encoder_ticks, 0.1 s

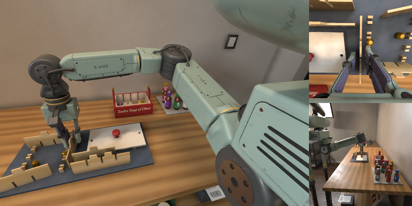R joints 0 107 -90 98 -73 88 -84, 556 394 56, 0 0 -100, -2 100 0, 22. Torso joints 619. Base. Camera 131 222 418, 83 -24 -50, -26 -97 3
2053,3267,1029,3165,1220,3050,1096,22,619,0,0,2048

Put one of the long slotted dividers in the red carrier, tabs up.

2053,3267,1029,3165,1219,3050,1096,0,619,0,0,2048
